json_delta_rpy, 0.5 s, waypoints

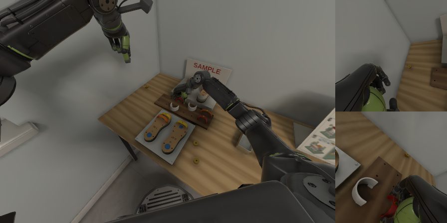R 610 -195 31, 0 -1 -100, 70 71 -1, 29, tips 15 16 124, 16 76 125, 6 44 69, -10 40 61, -20 39 56. L 571 47 331, 0 0 -100, -100 0 0, 16, tips 17 -25 106, 17 -69 107, 6 -44 74, -10 -40 66, -21 -39 59. Base. Head -11 49. Camera 100 -16 533, 64 -13 -75, -20 -98 0

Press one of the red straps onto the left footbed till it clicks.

{"right": {"position": {"x": -5.6, "y": 3.6, "z": 31.3}, "rotation": {"roll": 0.3, "pitch": 0.0, "yaw": -0.3}, "grip": 0.15, "thumb": {"thumb_x": 2.9, "thumb_y": 29.9, "thumb_z": -7.1}, "index": {"index_x": 3.2, "index_y": -28.6, "index_z": -8.0}, "middle": {"middle_x": 0.0, "middle_y": 0.0, "middle_z": -4.8}, "ring": {"ring_x": 0.1, "ring_y": 0.9, "ring_z": -4.5}, "little": {"little_x": -0.2, "little_y": 1.1, "little_z": -3.1}}, "left": {"position": {"x": -0.1, "y": -0.4, "z": 0.2}, "thumb": {"thumb_x": -0.7, "thumb_y": 0.3, "thumb_z": 0.0}, "index": {"index_x": -0.4, "index_y": 0.1, "index_z": -0.1}, "middle": {"middle_x": 0.3, "middle_y": 0.0, "middle_z": 0.4}, "ring": {"ring_x": 0.0, "ring_y": 0.0, "ring_z": 0.2}, "little": {"little_x": 0.2, "little_y": 0.0, "little_z": 0.0}}, "base": {"forward": 0.0, "left": 0.1, "turn_left": 0.0}}
